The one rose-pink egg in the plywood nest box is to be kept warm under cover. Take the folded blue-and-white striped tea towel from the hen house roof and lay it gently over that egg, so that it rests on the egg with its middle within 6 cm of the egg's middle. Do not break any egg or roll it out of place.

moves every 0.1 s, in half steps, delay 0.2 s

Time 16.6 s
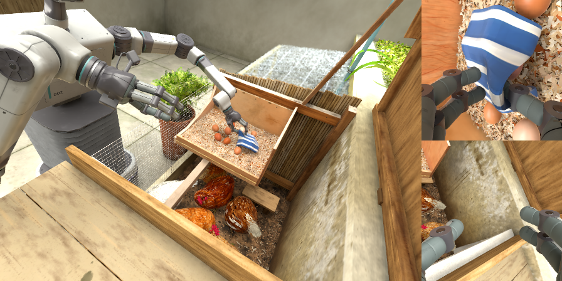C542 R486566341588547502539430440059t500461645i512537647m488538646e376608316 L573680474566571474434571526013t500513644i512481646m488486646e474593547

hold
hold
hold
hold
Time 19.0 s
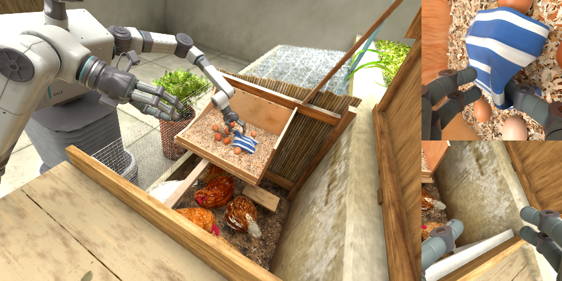C542 R486566341588547502539430440059t500461645i512537647m488538646e376608316 L571681474564572474433569527029t500523645i512475646m488478647e473592547

L492492502
L481486506i500501500
L467476511
L460462515
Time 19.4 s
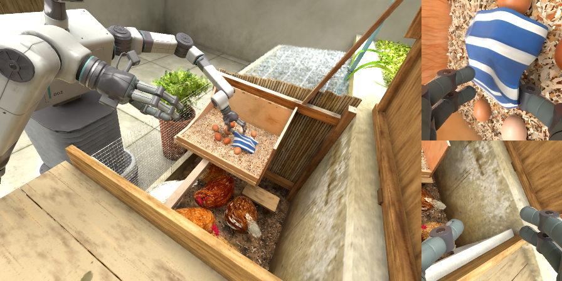C542 R486566341588547502539430440059t500461645i512537647m488538646e376608316 L569680475564572474433569527034t500526646i512475647m488475647e472592549

L459446516
L460428515
L467420511t500504500i500496500m500496500
L476422506t500510500i500491500m500490500
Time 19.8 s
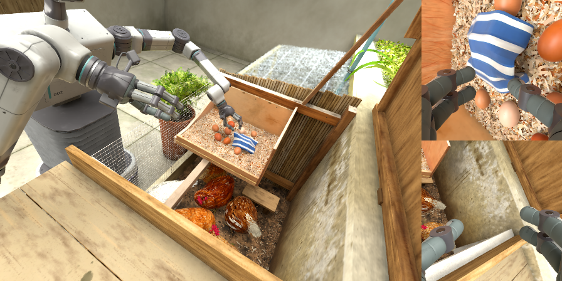C542 R486566341588547502539430440059t500461645i512537647m488538646e376608316 L562670478565572474433570527034t500526646i512475647m488475647e466588557

L482426505t500515500i500486500m500485500
L488432502t500513500i500488500m500487500
L492448502i500492500
L496470500
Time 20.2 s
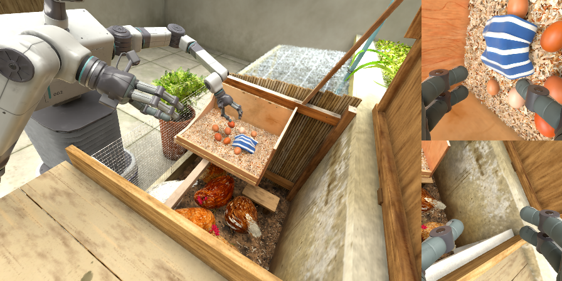C542 R486566341588547502539430440059t500461645i512537647m488538646e376608316 L558656480564572474433569527059t500539646i512463647m488463647e460585563

hold
hold
hold
hold
hold
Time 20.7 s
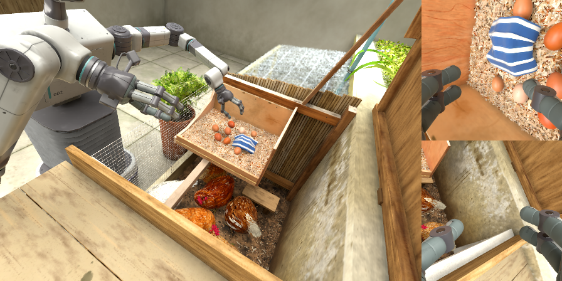C542 R486566341588547502539430440059t500461645i512537647m488538646e376608316 L557652480564572474433569527066t500542646i512460647m488459647e459584563

L498498501
hold
hold
hold
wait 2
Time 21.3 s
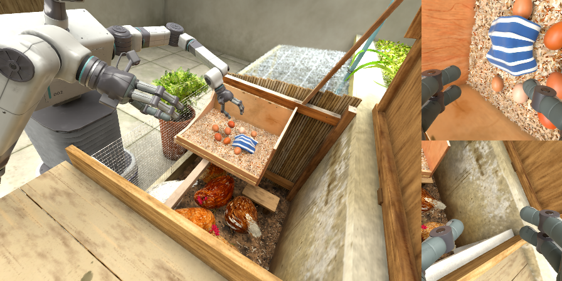C542 R486566341588547502539430440059t500461645i512537647m488538646e376608316 L558653480564572474433569527066t500542646i512460647m488459647e459584563

hold
hold
hold
hold
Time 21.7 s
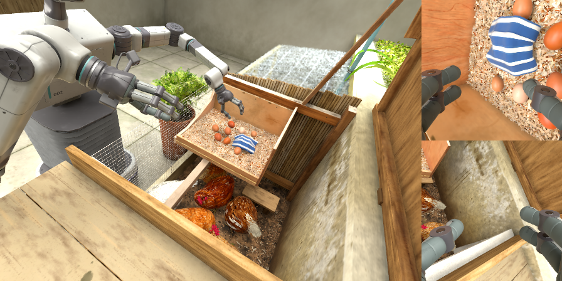C542 R486566341588547502539430440059t500461645i512537647m488538646e376608316 L558653480564572474433569527066t500542646i512460647m488459647e459584563

hold
hold
hold
hold
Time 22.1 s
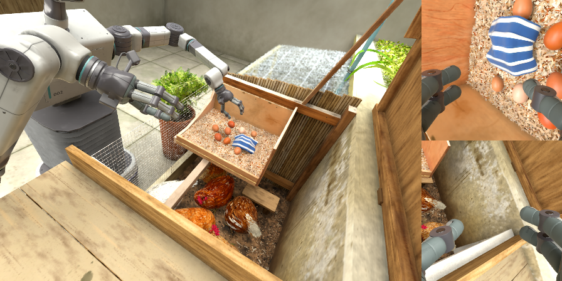C542 R486566341588547502539430440059t500461645i512537647m488538646e376608316 L558653480564572474433569527066t500542646i512460647m488459647e459584563

done
